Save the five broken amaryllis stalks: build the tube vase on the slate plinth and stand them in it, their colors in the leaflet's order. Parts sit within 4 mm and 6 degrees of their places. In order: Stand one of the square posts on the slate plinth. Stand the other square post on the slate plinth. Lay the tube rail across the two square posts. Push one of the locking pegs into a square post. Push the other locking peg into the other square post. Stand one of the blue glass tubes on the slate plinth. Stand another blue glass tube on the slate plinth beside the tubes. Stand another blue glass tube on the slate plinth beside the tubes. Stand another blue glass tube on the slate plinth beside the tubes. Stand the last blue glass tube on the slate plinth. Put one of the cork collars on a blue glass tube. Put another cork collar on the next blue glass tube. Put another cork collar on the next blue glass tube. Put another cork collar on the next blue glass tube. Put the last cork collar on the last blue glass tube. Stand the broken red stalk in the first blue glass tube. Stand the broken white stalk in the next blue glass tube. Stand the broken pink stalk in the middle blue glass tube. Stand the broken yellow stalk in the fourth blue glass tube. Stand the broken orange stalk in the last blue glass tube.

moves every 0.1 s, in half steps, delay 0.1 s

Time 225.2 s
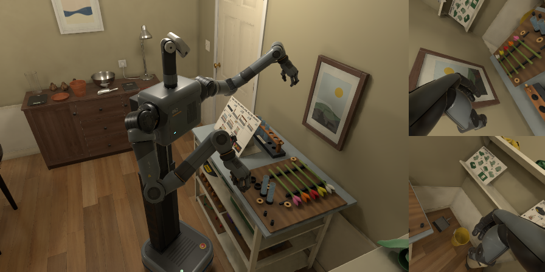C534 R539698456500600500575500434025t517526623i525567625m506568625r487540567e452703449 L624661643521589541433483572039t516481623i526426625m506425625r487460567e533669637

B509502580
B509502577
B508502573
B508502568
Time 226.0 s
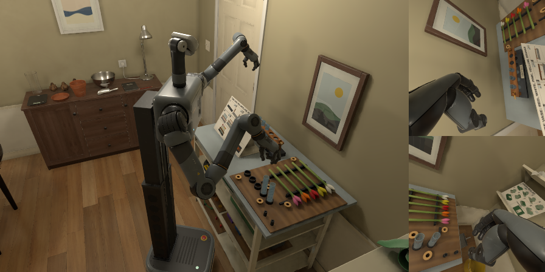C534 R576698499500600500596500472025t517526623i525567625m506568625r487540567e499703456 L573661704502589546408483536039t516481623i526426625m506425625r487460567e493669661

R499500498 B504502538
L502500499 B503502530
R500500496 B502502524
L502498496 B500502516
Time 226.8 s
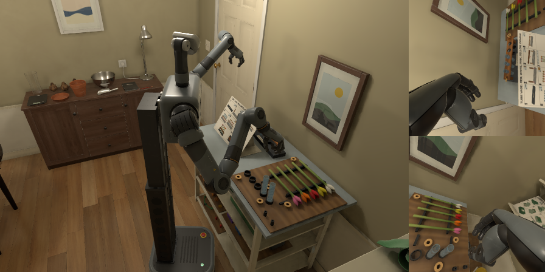C534 R583698516500600500599500486025t517526623i525567625m506568625r487540567e513703462 L552661718495589546404483523039t516481623i526426625m506425625r487460567e478669664

hold
hold
hold
hold
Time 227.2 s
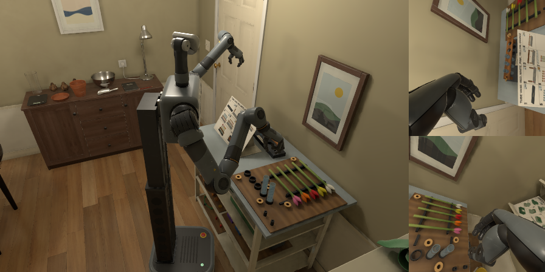C534 R583698516500600500599500486025t517526623i525567625m506568625r487540567e513703462 L551661719495589546404483523039t516481623i526426625m506425625r487460567e478669664

hold
hold
B500500500
R500506500 L500506500
R500516500e500516500 L500516500e500516500
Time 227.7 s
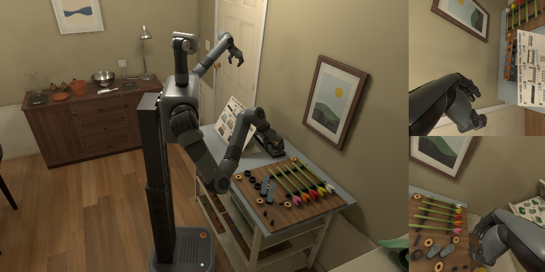C534 R583698516500600500599500486025t517526623i525567625m506568625r487540567e513703462 L551661719495589546404483522039t516481623i526426625m506425625r487460567e478669664

R500528500e503530501 L500528500e501530502
R500538500e503540501 L500538500e501540502
R500546500e497544499 L500546500e499544498
R500552500e492546498 L500552500e496548497
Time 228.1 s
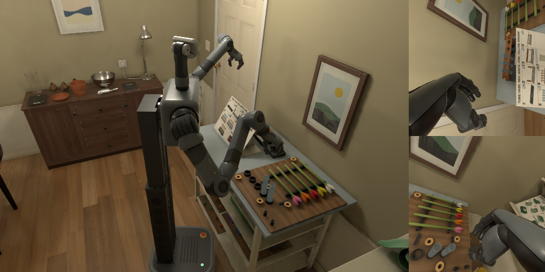C534 R583704516500600500599500486025t517526623i525567625m506568625r487540567e513709462 L551666719495589546404483522039t516481623i526426625m506425625r487460567e478674664

R499548498e495542498 L499548498e499546498
R499542498e499540498 L499542498e500542500
R499540498e500540500 L500538500e500540500
R500538500e501540502 L500536500e501538502
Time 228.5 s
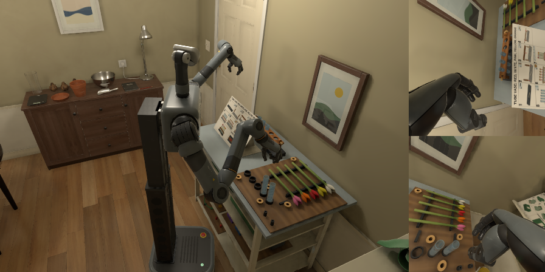C534 R583714516500600500599500486025t517526623i525567625m506568625r487540567e512718462 L551677719495589546404483522039t516481623i526426625m506425625r487460567e477684664

R500540500e501540502 L500538500e500540500
R500542500e500540500 L500542500e500542500
R500540500e502540499 L500540500e500540500
R500540500e500540500 L499540498e500542500
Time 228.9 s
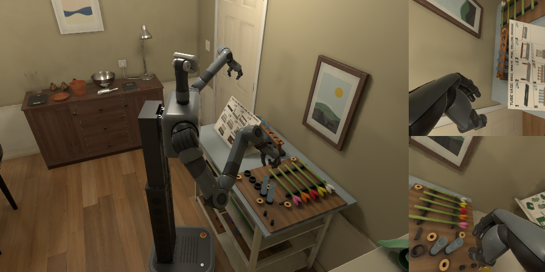C534 R583723516500600500599500486025t517526623i525567625m506568625r487540567e512727462 L551686719495589546404483522039t516481623i526426625m506425625r487460567e477693664

R499538498e501540502 L499538498e500540500
R499540498e500542500 L500540500e500540500
R500540500e503542501 L500540500e500540500
R500542500e500542500 L500542500e500542500
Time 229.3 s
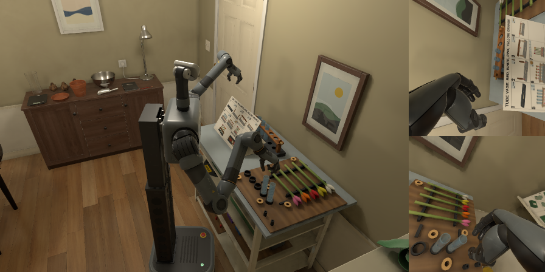C534 R583732516500600500599500486025t517526623i525567625m506568625r487540567e512736462 L551694719495589546404483522039t516481623i526426625m506425625r487460567e477702664

R500540500e500540500 L500540500e500540500
R500536500e503540501 L500536500e501538502
R500528500e509538504 L499528498e504534503
R500516500e506524503 L499514498
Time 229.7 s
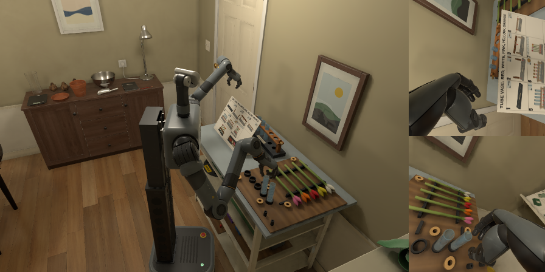C534 R583740516500600500599500486025t517526623i525567625m506568625r487540567e512745462 L551703719495589546404483522039t516481623i526426625m506425625r487460567e477711664

L500504500
hold
hold
hold
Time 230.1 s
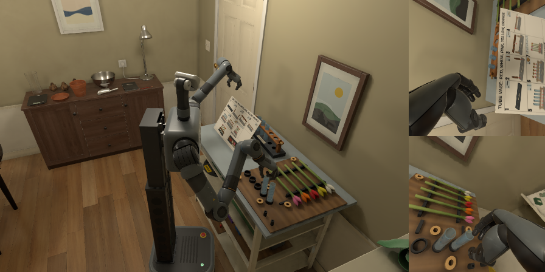C534 R583742516500600500599500486025t517526623i525567625m506568625r487540567e513748462 L551705719495589546404483522039t516481623i526426625m506425625r487460567e478713664

hold
E493499
E471496
E438491
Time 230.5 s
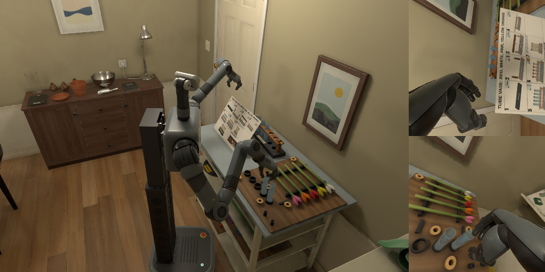C534 R583742516500600500599500486025t517526623i525567625m506568625r487540567e513748462 L551705719495589546404483522039t516481623i526426625m506425625r487460567e478713664

E406487
E385484
E382483
E397485
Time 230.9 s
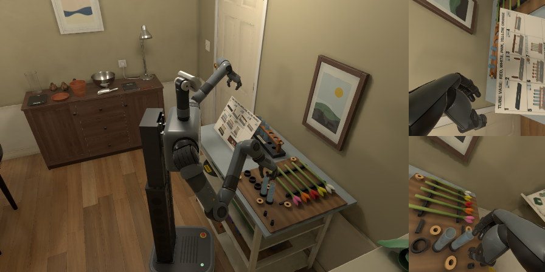C534 R583742516500600500599500486025t517526623i525567625m506568625r487540567e513748462 L551705719495589546404483522039t516481623i526426625m506425625r487460567e478713664

E428490
hold
hold
hold
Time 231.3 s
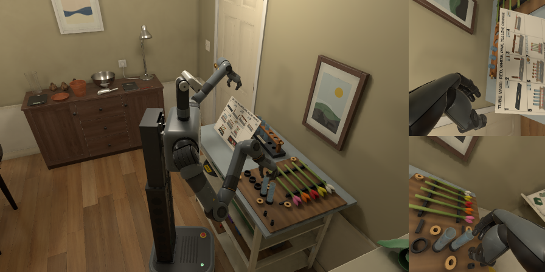C534 R583742516500600500599500486025t517526623i525567625m506568625r487540567e513748462 L551705719495589546404483522039t516481623i526426625m506425625r487460567e478713664

hold
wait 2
R501498496 L499500496t500501500i500499500
R511488483500498500500 L504504476499506502500t500502500i500498500m500498499
R524476464500496500500 L509510452497512503500
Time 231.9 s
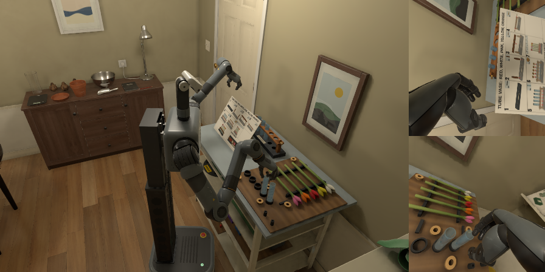C534 R583742516500600500599500486025t517526623i525567625m506568625r487540567e513748462 L551705718495589546404483523039t516481623i526426625m506425625r487460567e478713664

R539462444500494500500 L512516426496518505500m500498500
R549452429500492500500 L516518404496524505500e474510495
R555448420500492500500 L517520394494528506500e469502497
R553448419500492500500 L516520393493530508500e470492502
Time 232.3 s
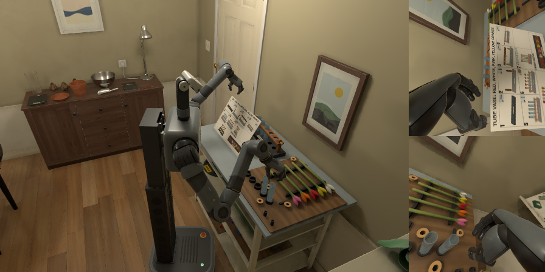C534 R591735505499600500600501491025t517526623i525567625m506568625r487540567e517744458 L554708704498589545408480535043t516482623i526424625m506423625r487460567e475717663

R550450427501492498500 L517522394493530508500e480494501
R545454434501494498500 L517522394493530508500e496502499
R536464447498496499500 L518522392491532507500e505508498
R526476465498498499500 L519522394492532505500e499492504
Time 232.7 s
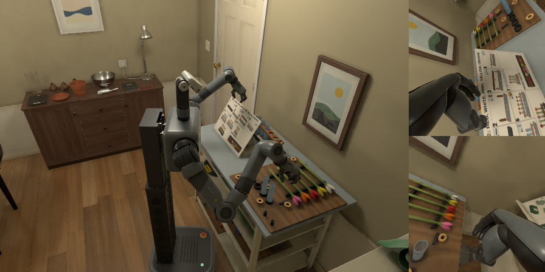C534 R601724489500600501600500496025t517526623i525567625m506568625r487540567e522737454 L558713681502591541420477555043t516483623i526424625m506423625r487460567e471716663

R513488481 L519522394492532505500e495476509
L516522393491534507500
L516520393493534508500
L519520394493534508500
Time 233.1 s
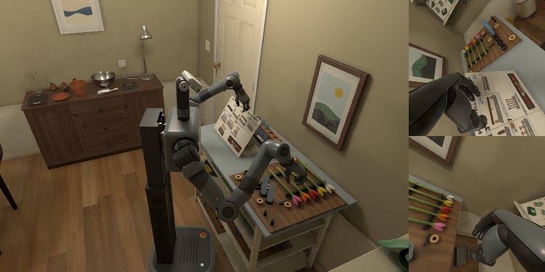C534 R605720484500600500600500497025t517526623i525567625m506568625r487540567e524735452 L562717657507593535436477574043t516483623i526424625m506423625r487460567e472713664

L521522395491534507500
R500500500 L519522394491534507500
L517520394491534507500
L517520394491534507500
